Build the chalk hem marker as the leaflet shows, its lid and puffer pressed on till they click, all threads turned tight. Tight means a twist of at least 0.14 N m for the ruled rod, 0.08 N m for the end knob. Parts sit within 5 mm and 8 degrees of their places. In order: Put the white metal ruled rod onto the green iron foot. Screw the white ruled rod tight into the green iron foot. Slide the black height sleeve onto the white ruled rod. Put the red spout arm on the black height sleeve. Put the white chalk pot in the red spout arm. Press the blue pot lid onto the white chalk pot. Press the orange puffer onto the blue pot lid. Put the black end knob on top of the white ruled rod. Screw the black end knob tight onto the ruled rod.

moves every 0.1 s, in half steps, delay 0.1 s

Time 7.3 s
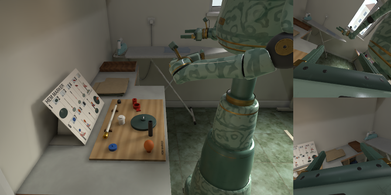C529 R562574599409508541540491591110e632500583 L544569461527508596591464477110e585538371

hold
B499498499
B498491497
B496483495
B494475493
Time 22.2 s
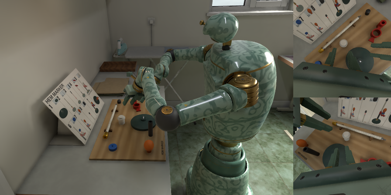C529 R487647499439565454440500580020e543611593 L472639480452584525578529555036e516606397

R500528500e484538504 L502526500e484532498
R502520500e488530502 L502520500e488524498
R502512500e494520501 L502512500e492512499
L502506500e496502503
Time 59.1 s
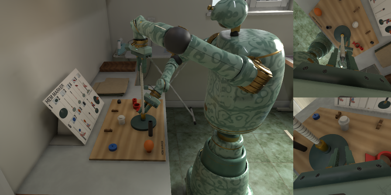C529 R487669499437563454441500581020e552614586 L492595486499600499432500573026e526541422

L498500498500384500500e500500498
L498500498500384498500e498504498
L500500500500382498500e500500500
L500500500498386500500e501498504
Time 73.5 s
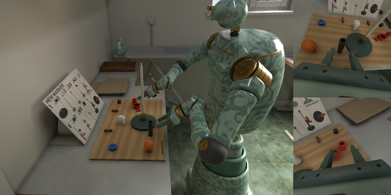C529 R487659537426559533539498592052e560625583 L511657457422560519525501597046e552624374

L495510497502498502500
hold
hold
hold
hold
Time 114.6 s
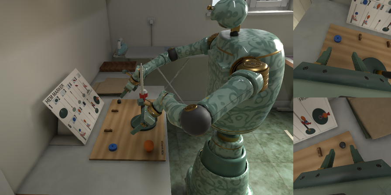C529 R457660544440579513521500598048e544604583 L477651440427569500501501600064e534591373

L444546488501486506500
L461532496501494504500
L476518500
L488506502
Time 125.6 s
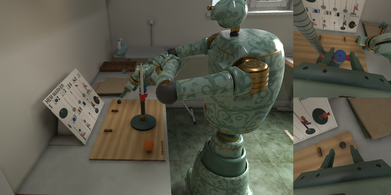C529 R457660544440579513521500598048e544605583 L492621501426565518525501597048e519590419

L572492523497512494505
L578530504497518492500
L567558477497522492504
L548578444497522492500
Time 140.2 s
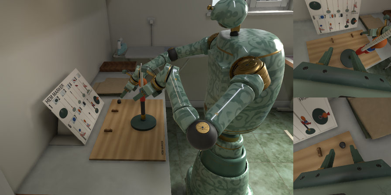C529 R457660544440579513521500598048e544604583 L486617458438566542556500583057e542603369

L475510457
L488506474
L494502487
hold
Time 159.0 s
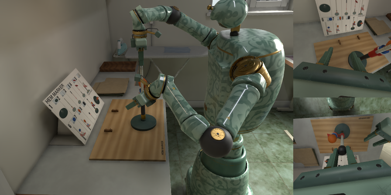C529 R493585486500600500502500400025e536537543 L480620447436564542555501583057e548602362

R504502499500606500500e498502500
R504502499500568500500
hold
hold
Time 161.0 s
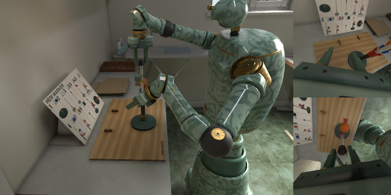C529 R493585486500600499588501548038e528555544 L480620447436564542555501583057e548602362

R502498500500378500500e500500502
R500498502500378500500e501500504
R500498502500378500500e498498500
R500500500500378500500e500500502
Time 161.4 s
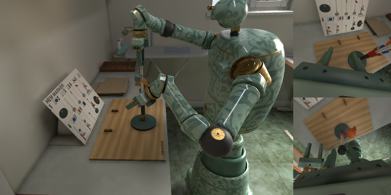C529 R493585486500600500518500598038e528555544 L480620447436564542555501584057e548602362

R502500498500384500484e500500500
R502498500500428500500
R502498500500474500500
hold
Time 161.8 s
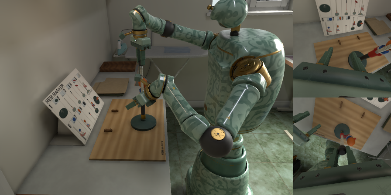C529 R493585486500600500446500584025e528555544 L480620447436564542555501583057e549602362

R502498500500508500500
R502498500500546500496
R502498500500588500500
R502498500500610500500
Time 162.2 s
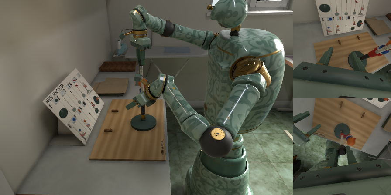C529 R492585486500600500456500590025e528554544 L480620447436564542555501583057e549602362

R502498500500612500500
R504498499500612500500
R504498499500612500500
R504498499500614500500
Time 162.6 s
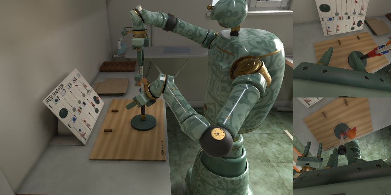C529 R493585486500600500535500594025e532545545 L480620447436564542555501583057e549602362

R504498499500612500500
R504498499500612500500
R504498499500612500500e509482495
R504500499500612500500e499498496
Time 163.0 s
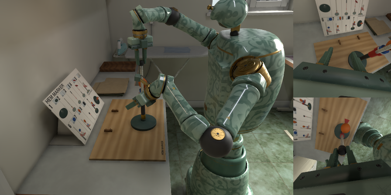C529 R493585486500600499593500538025e535537544 L480620447436564542555501583057e549602362

R504500499500614500500e498504500
R504500499500612500500e502496498
R504500499500612500500e502496498
R504500499500612500500e500498498
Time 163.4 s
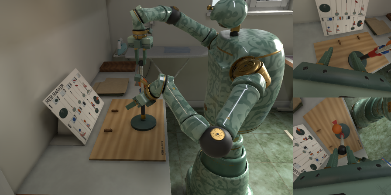C529 R493585486500600499591500458025e536537544 L480620447436564542555501583057e548602362

R504500499500612500500e496504499
R504500499500612500500e496504499
R504500499500612500500e500500500
R504500499500612500500e502496498
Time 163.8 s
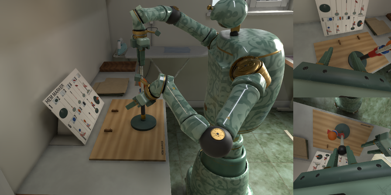C529 R493585486500600500530499405025e536537544 L480620447436564542555501583057e548602362

R504500499500614500500e500500500
R504500499500614500500e498502500
R504500499500612500500
R504500499500612500500
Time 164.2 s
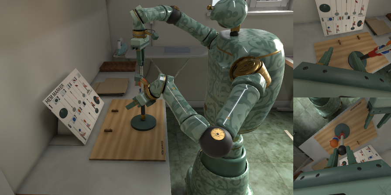C529 R493585486500600500450500413025e536536544 L480620447436564542555501583057e548602362

R504500499500606500500e515478490
R504500499500566500500
R504500499500526500500
hold
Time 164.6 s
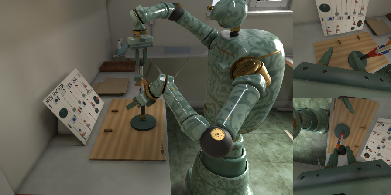C529 R493585486500600500407500464025e539532542 L480620447436564542555501583057e548603362

hold
R504498499500454498513
R504498499500408498500
R502498500500388500500
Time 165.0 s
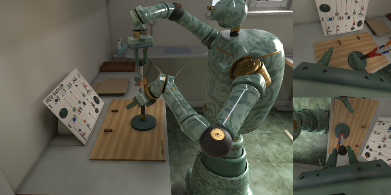C529 R493585486500600499410500456038e538533542 L480620447436564542555501583057e548602362

R500498500500388500500
R500498500500386500500
R500500502500388500500
R500500502500386500500
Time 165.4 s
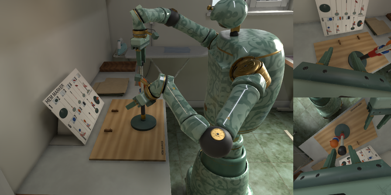C529 R493585486501600499470500405038e534541544 L480620447436564542555501584057e548602362

R500500500500388500500
R500500500500386500500
R502500500500386500500e483546497
R500498500500386502500
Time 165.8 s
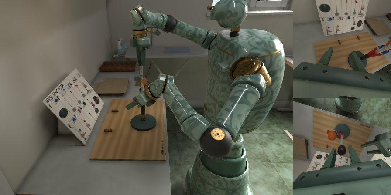C529 R493585486501600499550499413038e530549545 L480620447436564542555501584057e548602362

R500500500500388502500e491524495
R500500500500388500500e496506499
R502498500502386500500e500502498
R502500500502388500500e498500500
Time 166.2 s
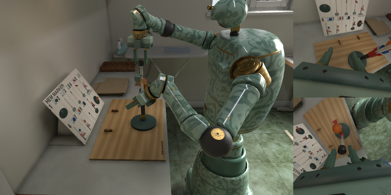C529 R493585486500600499598500479038e528555544 L480620447436564542555501584057e548602362

R500500500500388500500e498498502
R500498502500388500500e500498502
R502498502500386500500e501502504
R502498500500386500500e500502502
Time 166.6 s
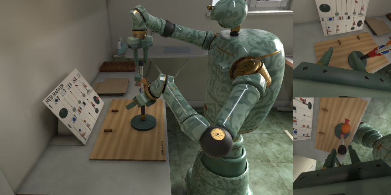C529 R492585486500600500582500557038e528555544 L480620447436564542555501583057e548602362

R500500500500386500500e501500504
R500498500500388502500e498496500
R502498500500386502500e498498500
R502498500500388500500e498500500
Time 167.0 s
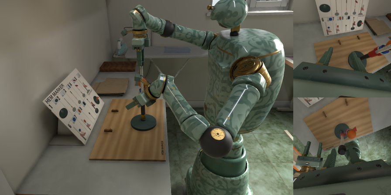C529 R492585486500600500513500599038e528555544 L480620447436564542555501583057e548602362

R502500500500394500484e498500498
R500500500500432500500
R502498500500474500500
R502498500
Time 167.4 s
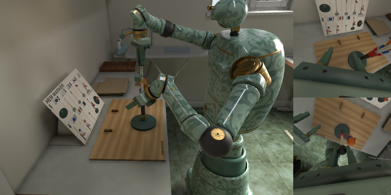C529 R492585486500600500447500585025e528555544 L480620447436564542555501583057e548602362

R502498500500508500500
R502498500500546500496
R502498500500588500500
R502498500500610500500
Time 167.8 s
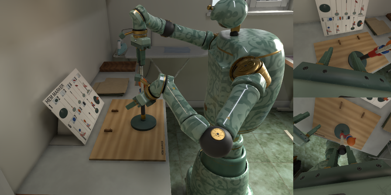C529 R493585486500600500457500590025e528554544 L480620447436564542555501583057e548602362

R502498500500614500500
R504498499500612500500
R504498499500612500500
R504498499500612500500
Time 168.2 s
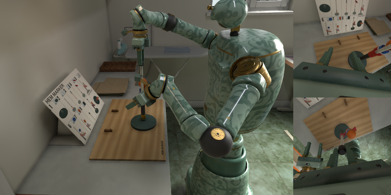C529 R493585486500600500535500594025e532545545 L480620447436564542555501583057e548602362

R504500499500612500500
R504500499500612500500
R504500499500612500500e509482495
R504500499500614500500e502496498
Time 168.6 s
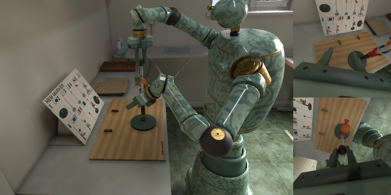C529 R493585486500600500593500538025e535537544 L480620447436564542555501583057e548602362

R504500499500614500500e498504500
R504500499500612500500e500500500
R504500499500612500500e502498502
R504500499500612500500e502498502
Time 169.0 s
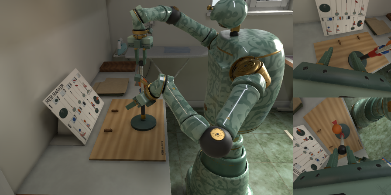C529 R493585486500600500590500457025e536537543 L480620447436564542555501583057e548602362

R504500499500614500500e500500500
R504500499500612500500e498504502
R504500499500614500500e498504500
R504500499500612500500e500500500
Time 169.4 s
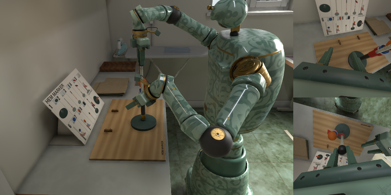C529 R493585486500600500530500404025e536537543 L480620447436564542555501583057e548602362

R504500499500612500500e500498498
R504500499500612500500e500500500
R504500499500612500500
R504500499500612500500
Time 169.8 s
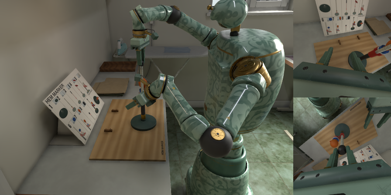C529 R493585486500600499450500414025e536536543 L480620447436564542555501583057e548602362

R504500499500604500500e513478490
R504500499500566500500
R504500499500526500500
hold
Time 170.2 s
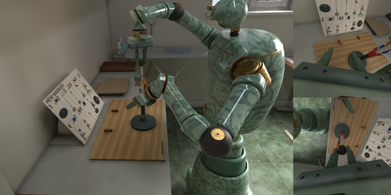C529 R493585486500600499406500465025e539532542 L480620447436564542555501583057e548602362

hold
R504500499500452500513
R504498497500408498500
R502498500500388500500
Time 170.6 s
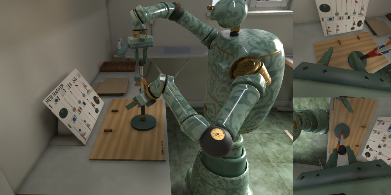C529 R493585486500600499410500457038e538533542 L480620447436564542555501583057e548602362

R500498502500388500500
R500500502500386500500
R500500500500386500500
R500500500500386500500
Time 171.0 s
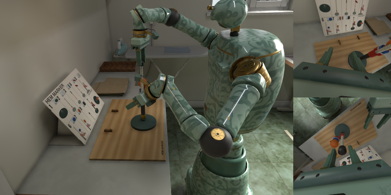C529 R493585486500600499470499405038e534541545 L480620447436564542555501583057e548602362

R500498500500388500500
R500498500500388500500e484544498
R502500500500388502500
R500500500500386502500
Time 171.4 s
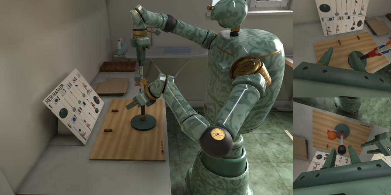C529 R493584486501600499549499413038e530549545 L480620447436564542555501583057e548602362

R500500500502388500500e493524493
R502500500502388500500e495510493
R502500500500388500500e498500500
R502500502500386500500e500498502
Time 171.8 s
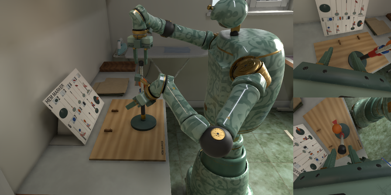C529 R493585486500600500597500477038e528555544 L480620447436564542555501584057e548602362

R500498502500388502500e501496504
R502498500500388502500e498500500
R502498500500388500500e498502498
R500498500500388500500e497500496
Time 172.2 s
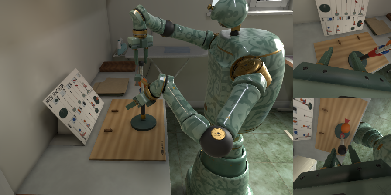C529 R493584486500600499582501557038e528555544 L480620447436564542555501583057e549602362

R500498500500388500500e500498500
R502498500500388500500e500498500
R502500500500386502500e498500498
R500500500500386502500e498500500
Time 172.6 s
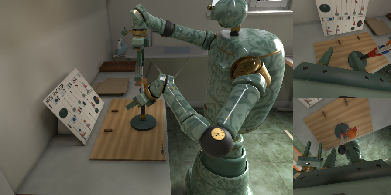C529 R493584486500600499515501599038e528555544 L480620447436564542555501584057e549602362

R500500502500394500484e498500498
R502498502500432500500
hold
R502498500500496500500
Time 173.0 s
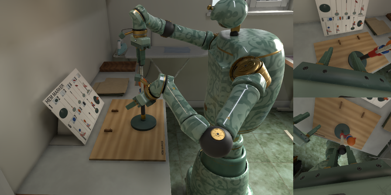C529 R493584486500600499448501585025e528555544 L480620447436564542555501583057e548602362

R502498500500508500500
R502498500500546500496
R502498500500588500500
R502498500500610500500
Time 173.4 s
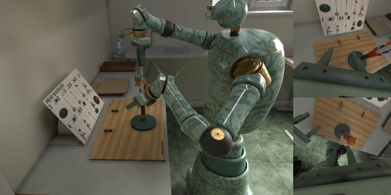C529 R493584486500600499458501591025e528554544 L480620447436564542555501583057e548602362

R504498499500614500500
R504498499500612500500
R504498499500612500500
R504500499500612500500
